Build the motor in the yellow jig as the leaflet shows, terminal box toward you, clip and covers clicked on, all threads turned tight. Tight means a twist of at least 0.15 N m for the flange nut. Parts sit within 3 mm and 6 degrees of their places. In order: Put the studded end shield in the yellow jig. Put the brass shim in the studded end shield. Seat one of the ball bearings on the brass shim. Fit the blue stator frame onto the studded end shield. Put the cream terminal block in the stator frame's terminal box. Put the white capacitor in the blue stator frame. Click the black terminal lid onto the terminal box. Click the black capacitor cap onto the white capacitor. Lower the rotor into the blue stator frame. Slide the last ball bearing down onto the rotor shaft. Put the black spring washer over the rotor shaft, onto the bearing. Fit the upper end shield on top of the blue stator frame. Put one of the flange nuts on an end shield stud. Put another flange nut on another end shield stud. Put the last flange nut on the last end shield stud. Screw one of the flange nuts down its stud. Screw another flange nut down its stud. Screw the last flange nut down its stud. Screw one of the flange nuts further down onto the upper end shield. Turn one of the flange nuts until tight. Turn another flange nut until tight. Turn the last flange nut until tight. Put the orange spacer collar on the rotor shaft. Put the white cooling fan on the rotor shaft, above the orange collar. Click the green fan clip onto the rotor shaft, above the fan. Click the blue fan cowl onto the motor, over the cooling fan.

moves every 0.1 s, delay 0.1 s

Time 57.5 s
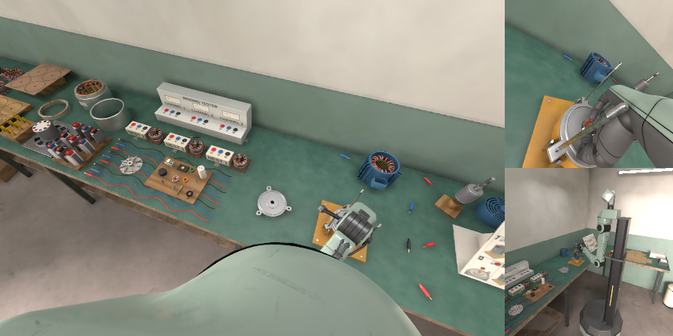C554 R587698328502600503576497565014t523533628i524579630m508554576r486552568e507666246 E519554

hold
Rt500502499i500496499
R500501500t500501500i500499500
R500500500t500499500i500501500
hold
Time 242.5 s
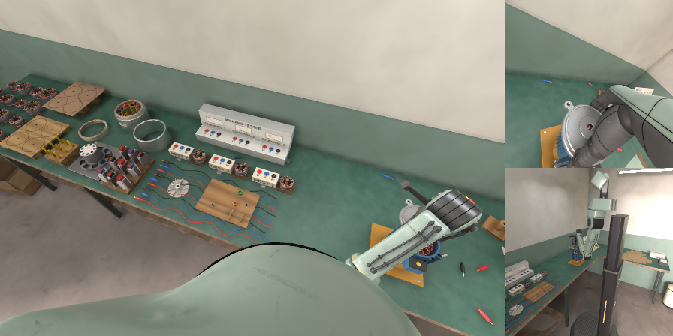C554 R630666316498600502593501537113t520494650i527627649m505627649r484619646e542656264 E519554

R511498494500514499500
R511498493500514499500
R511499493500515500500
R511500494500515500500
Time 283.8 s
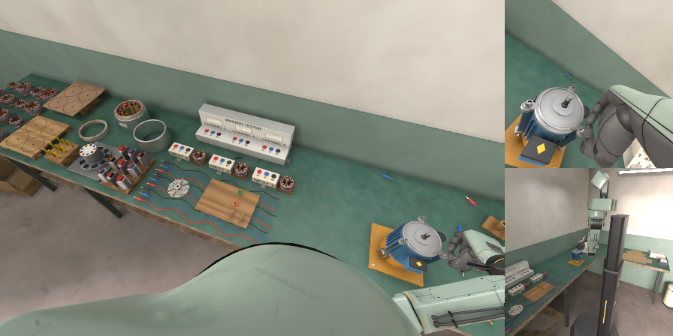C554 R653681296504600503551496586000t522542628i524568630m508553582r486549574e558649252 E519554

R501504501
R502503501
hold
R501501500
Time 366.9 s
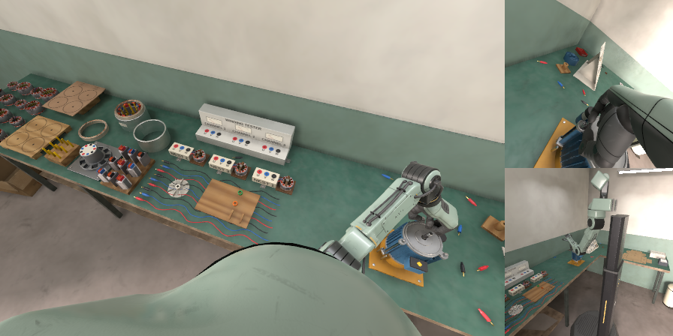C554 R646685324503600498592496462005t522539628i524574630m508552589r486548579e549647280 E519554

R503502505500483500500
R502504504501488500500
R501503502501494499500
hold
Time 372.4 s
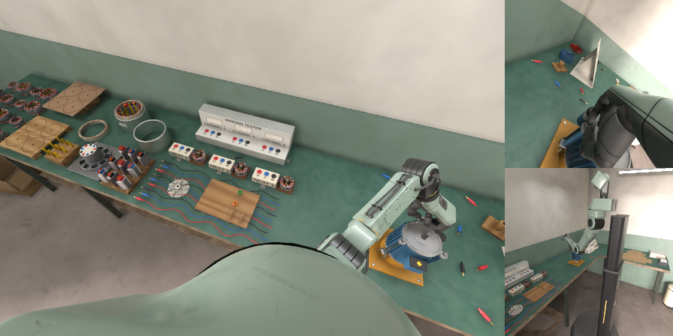C554 R647686326503600497589496454005t522539628i524574631m507552589r487549582e552644283 E519554

hold
hold
R500499500t500503501i500496500
R501498501t500504501i500495500
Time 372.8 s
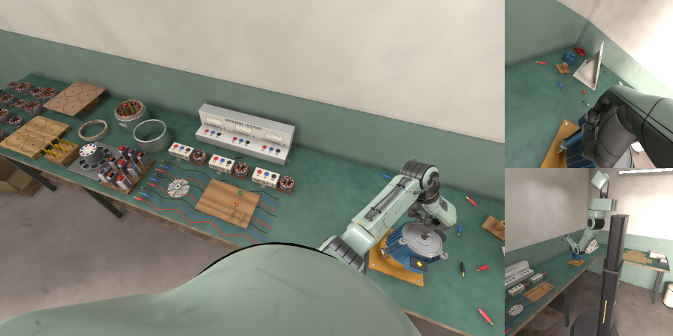C554 R647686326504600498590495456005t522539628i524574631m507552589r487549580e551645282 E519554

Rt500504500i500495500
Rt500499500i500494500
Ri501494499
R500500500500501501500i501494500
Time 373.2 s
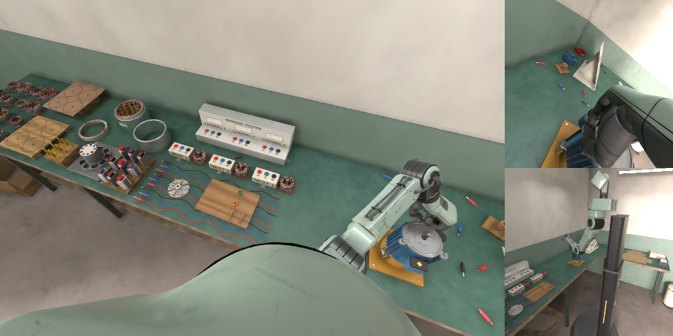C554 R648686326504600498590495456000t522541629i524568631m507552589r487549580e551645283 E519554

R499501500500507500500t502509496i502492495m500500499r500500498
R499501500500514500500t502515492i502488491m501500496r500500496
R498501501500517500500t502518491i503485489
R498501500500517500500t503519490i504482488m500500496r500500496
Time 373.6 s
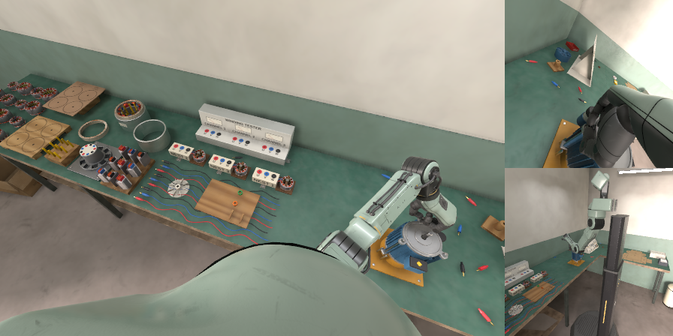C554 R648686326503600498582496443000t522542628i525567631m508552586r487549578e553643285 E519554

R498501500500517500500t504522488i505479486m500500496r500500497
R498501500500517500500t504524485i505477483m500500496r500500497
R498501500500517501500t505527483i506475480m500500496r500500497
R498502501500517501500t505528482i506474479m500500496r500501497
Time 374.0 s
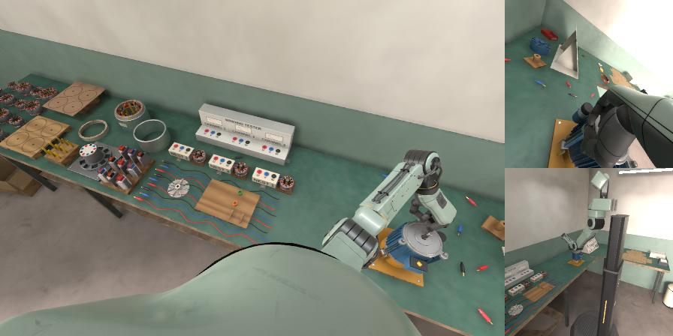C554 R648686326503600497565496424000t521542628i525567631m508552582r487549574e557636291 E519554

R498502501500517500500t506528482m500500496r500501497
R498501501500517500500r500501497
R499501501500517501500m500501498r500501497
R499501501500516501500
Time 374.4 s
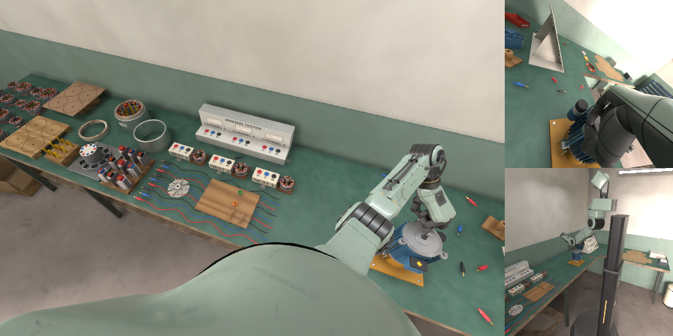C554 R647686326502600497543496410000t520543628i525567631m508552577r487550570e564626297 E519554

R498501501500510500500
Rm500501499r499501499
hold
hold
Rt504515492i503485491
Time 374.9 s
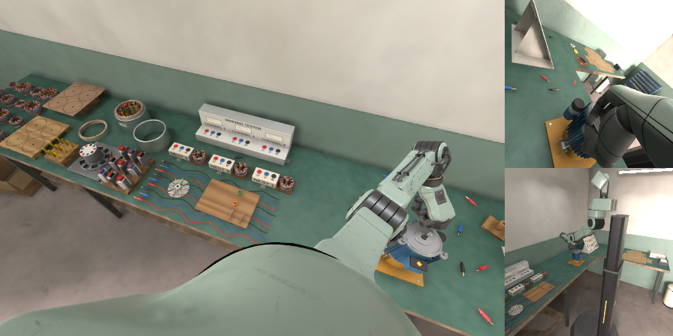C554 R647686326502600496532496405000t520543628i525567631m508554576r486551568e568618300 E519554

R499499501t499500500i500499500m500499501r501499500
Rt500499500i501500500
R498499501i501501500
R498499500t500499500i500501500
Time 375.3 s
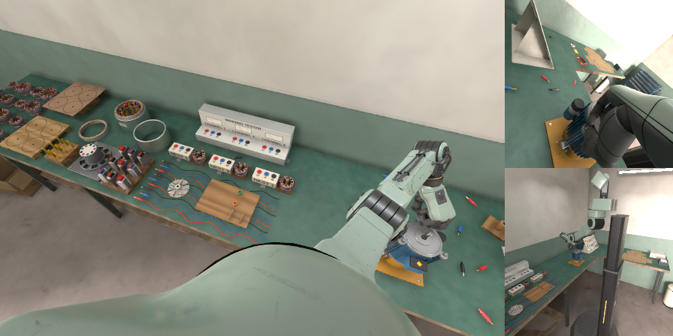C554 R647686326501600496532496405000t520542628i525567631m508553576r487551568e568618300 E519554

R497499500t500498500i500501500
R495498499t500495500i499505499r500500501
R493497498t501496500i499507499m500499506r500499506
R493497498t502498500i499505499m500498508r500497507
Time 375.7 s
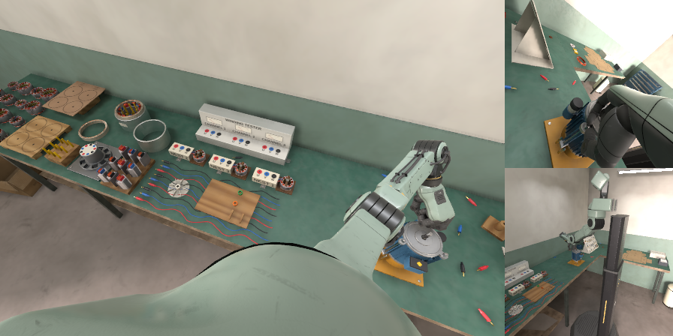C554 R646685326501600496532496405002t520540628i525570631m508553577r487551568e567620299 E519554

R494498497i499501500m500499509r500498508
R497499498m500500507r500499506
hold
Rr500500503
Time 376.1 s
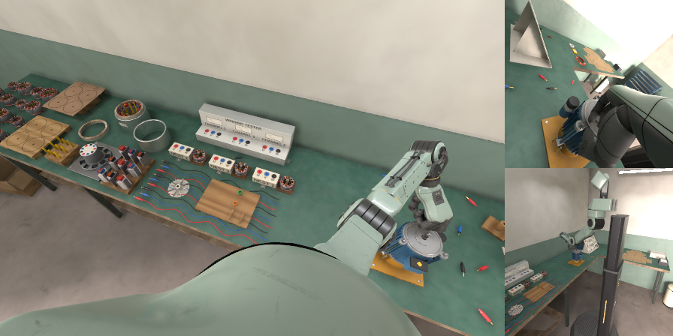C554 R644684325502600497532496405005t521538628i524574631m508552586r487548577e565625298 E519554

Rm500501502
R500500501500498500500
R501500501500489500500
R502500500500480500500
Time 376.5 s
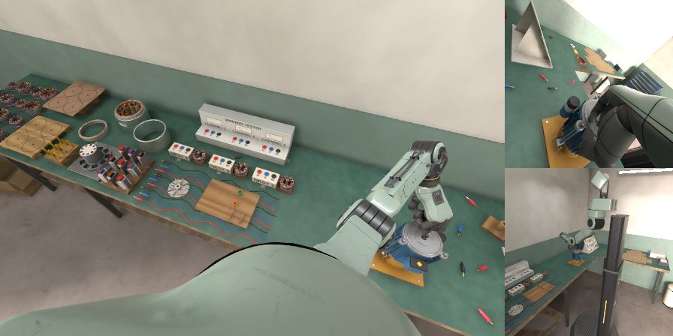C554 R644684325502600497535496407006t522538628i524574631m508553590r487548580e564625297 E519554

R502500500500474500500
R502500500500472500500
R503501500500472499500
R504501500500472499500t501501501
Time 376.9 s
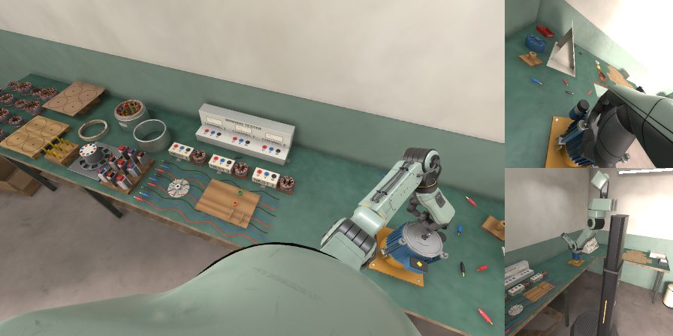C554 R645684326502600497569496428006t522538628i524574631m508553590r487548580e557637291 E519554

R503500500500472500500
R503500500500471500500
R503500500500471499500
R503500501501472499500
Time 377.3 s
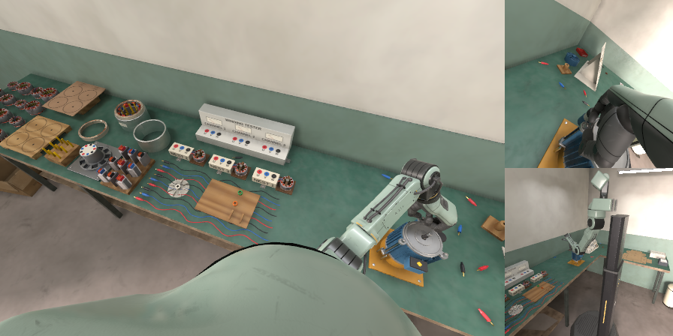C554 R646684326503600498593496464005t522539629i524574631m508553590r487548580e550646282 E519554

R503501501501472500500
R503501500500472500500
R503503500500476500500
R502505500501481500500
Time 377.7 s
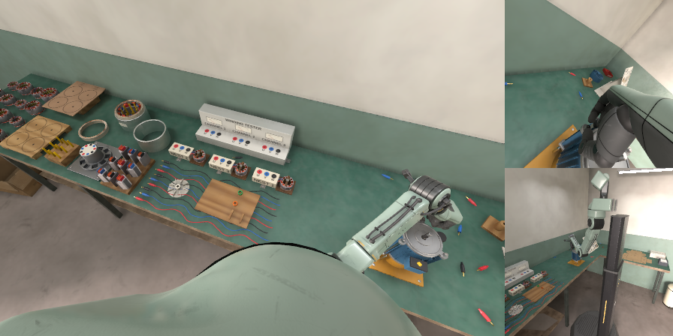C554 R648684326504600499600496505005t522539629i524574631m508553590r487548580e547651274 E519554

R501503500501489500500
hold
R500500500
hold
Rt500501500i500498500
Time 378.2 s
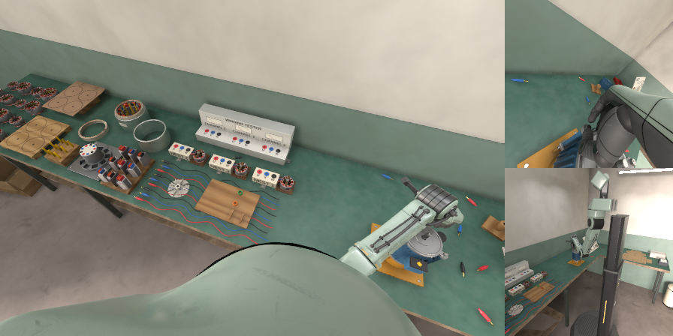C554 R648686326504600501598496519005t522539629i524574631m508553590r487548580e547652271 E519554

Rt500504500i501495500
hold
Rt500499500i501495500
Rt500498499i501495500
Ri500495500
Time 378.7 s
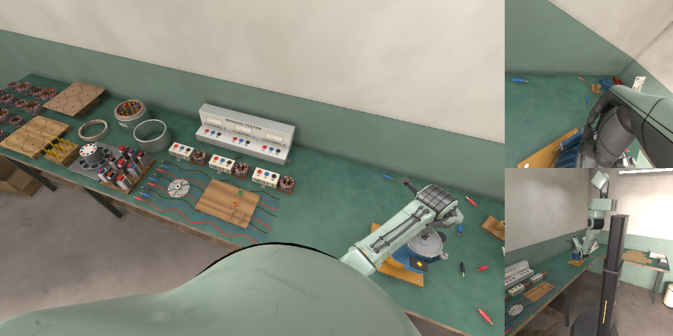C554 R648686326504600501598495519001t522540629i525568631m508553590r487548580e547652271 E519554

R500501500500501500500t500505497i500496497m500500499
R499501500500507500500t501515493i502488492m500500496r500501497
R499501500500513500500t502519491i503486490r500500496
R499501500500516500500t502514494i503488493m500500496
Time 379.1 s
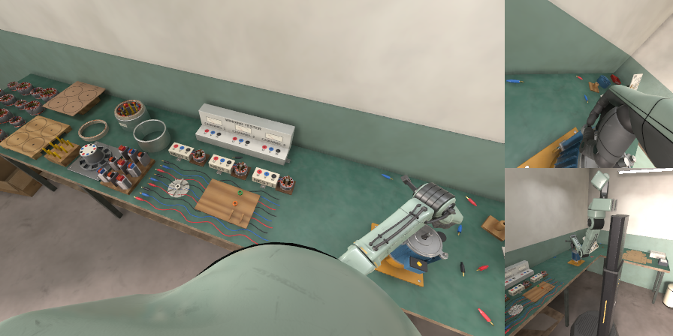C554 R648686326504600501599495511000t522541628i525566630m508553587r487549578e547652271 E519554

R499501500500517500500t503517492i503485491m500500496r500500496
R499502501500517500500t504519490i501482488m500500496
R500502501499518500500t505521488i499480486m500500496r500500497
R500502500499517501500t507524486i503477483m500500496r500501497
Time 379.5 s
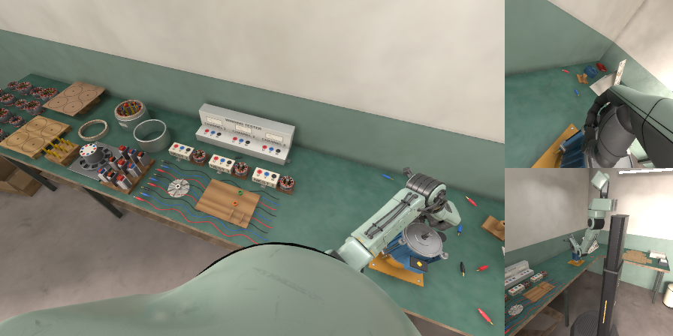C554 R648686326505600500599495486000t520543628i527566631m508553582r487549574e548650275 E519554

R500502499500517501500t508527483i505475480m500500496r500501497
R499502499500517500500t508528482i506473479m500500497r500501497
R499502499499517500500m500501497r500501497
R499503500499517501500
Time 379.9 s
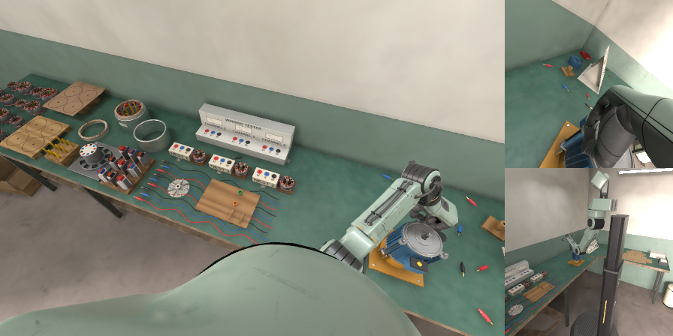C554 R648686326505600499592495460000t521543628i525566631m508553578r487550570e550646281 E519554

R499503500500516501500
R499503500500510500500r499502499
hold
hold
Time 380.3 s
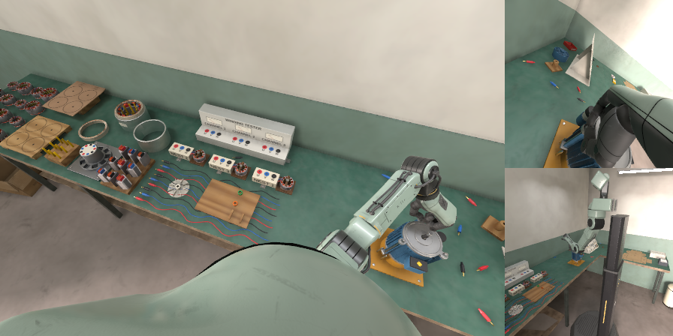C554 R648686326504600498583495444000t521543628i525566631m508554576r486551568e553642285 E519554

R500502500t505522487i505479485
R500501500t502508496i502492495
Rt500499500i500500501r500499500
R500500500i500501500
R499500499t500499500
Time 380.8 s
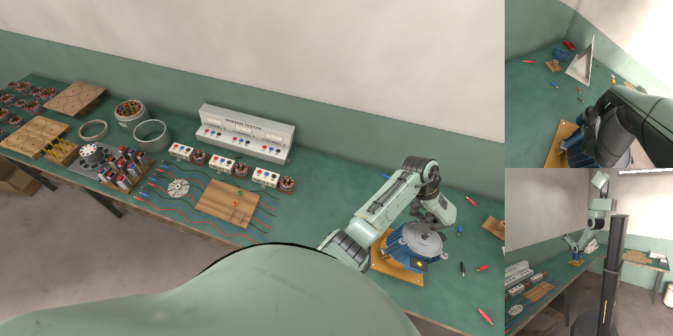C554 R648685326504600498583495444000t521542628i525567632m508554576r486552568e553642285 E519554

R498499498t500499500i499501499
R497498496t500496500i499503500
R496497494t501494500i499508499m500499504r501499504
R496498494t501497500i499506499m500499508r501499506
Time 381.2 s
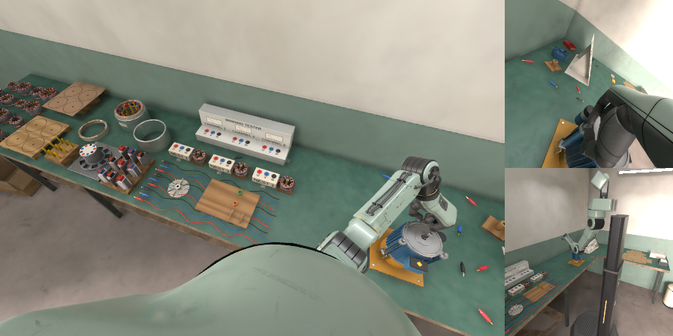C554 R647685325504600498583496444003t521540628i524570631m508554576r486551568e552643285 E519554

R497498495t501500500m500498509r500499506
R498499497m500500507r500499507
Ri500499500m500500505r500499506
hold
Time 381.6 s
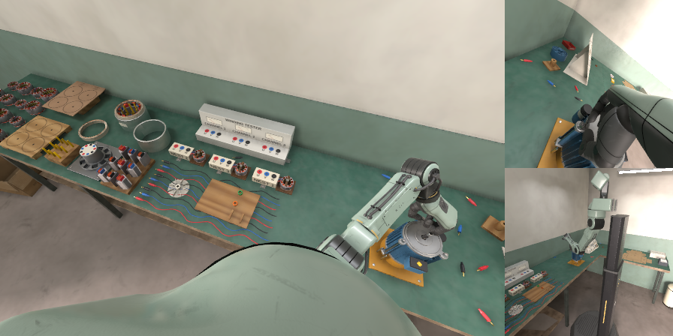C554 R646684323504600498583496444006t522538628i524575630m508552586r486549576e551645283 E519554

R500500500m499500502r500499502
R500500500500499500500
R502500502500492500500m500500501
R503500504500485500500
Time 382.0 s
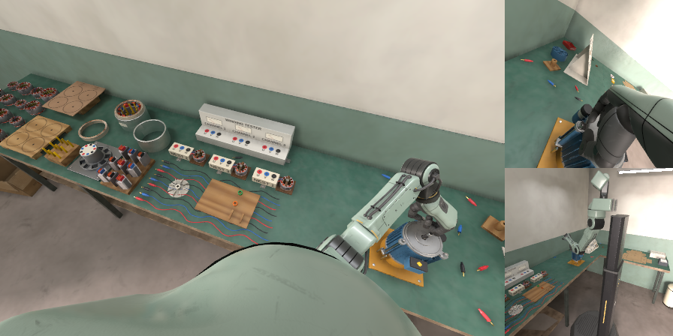C554 R646684323504600498584496446005t522538628i524574630m508552589r487548579e551645283 E519554

R503500505500480500500
R504501505500478500500
R504503504500482500500
R503504503501487500500
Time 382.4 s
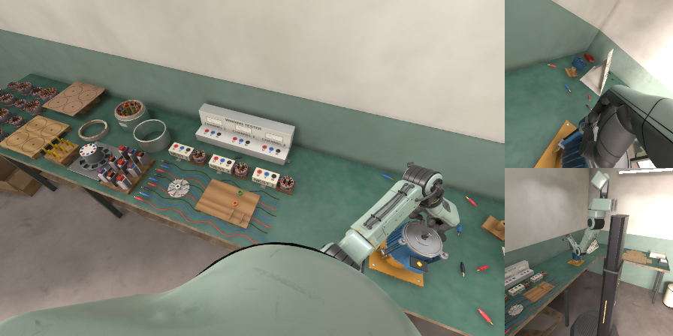C554 R648685325504600498596496473005t522539628i524574630m508552589r487548579e549648279 E519554

R501503502501492500500
hold
hold
hold
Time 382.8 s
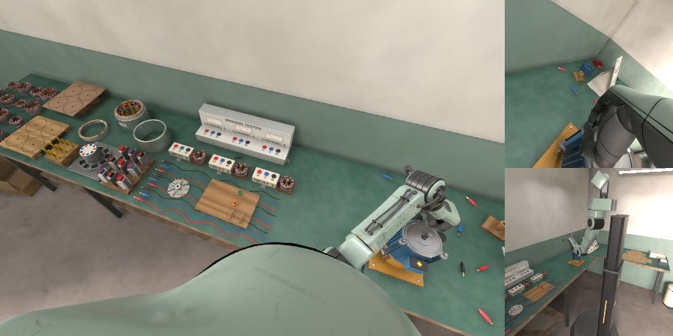C554 R648686326504600499598496483005t522539628i524574630m508552589r487548579e548649277 E519554

Rt500501500i500499500
Rt501504500i501495500
hold
R499500500t500504500i500495500
Rt500498500i500495500
R500501500499502500500i500498500
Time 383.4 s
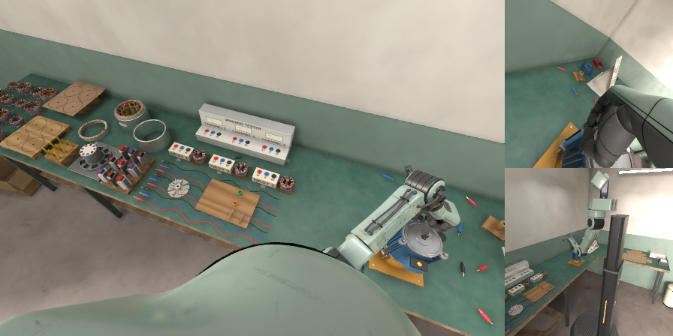C554 R648686326504600500598496482000t522542628i525569630m508552589r487548579e548649277 E519554

R500501500499508500500t501509495i502491494m500500499r500500499
R499501500500513500500t503522488i504482487m500500496r500500497
R499501501500516500500t504529482i506475481r500500496
R499501501500517500500t505528483m500500496
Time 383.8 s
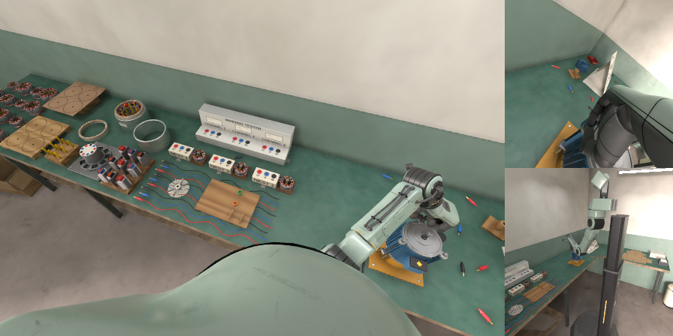C554 R648686326504600499596496472000t522542627i525567630m508552588r487548578e549648279 E519554

R499501500500517500500t506529482i506474481m500500496r500500497
R499502500500517500500i506474481m500500496r500500497
R499502500499517500500m500500496r500500497
R499502500499517500500m500500496r500501497
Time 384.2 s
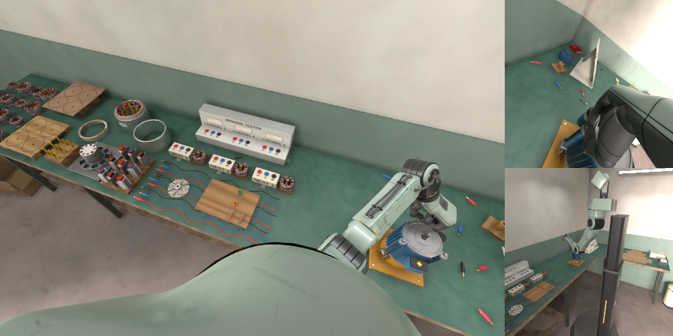C554 R648686326504600498585496448000t520543628i525567630m508552582r487548574e552643284 E519554

R499502500500517501500i506474480m500500496r500501497
R499503500500517501500
R499503500500517500500m500501498r500501497
R499503500500516500500
